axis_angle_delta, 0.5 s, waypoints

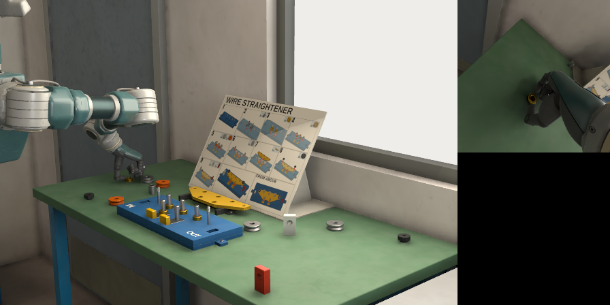R 581 124 2, -1 0 -100, 97 -24 0, 19, tips 17 23 106, 17 71 107, 6 43 74, -10 40 66, -22 39 59. Base. Camera -767 -1571 602, 71 66 -23, 68 -74 -2

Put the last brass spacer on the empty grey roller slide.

position: 0.0 0.0 -0.7; rotation: -0.19 -0.18 -0.97 0.6; gripper: 1.0; thumb: 0.1 0.5 0.0; index: 0.0 -0.9 0.0; middle: 0.0 0.0 0.0; ring: 0.0 0.0 0.0; little: 0.0 0.0 0.0
base: 0.0 -0.1 0.0
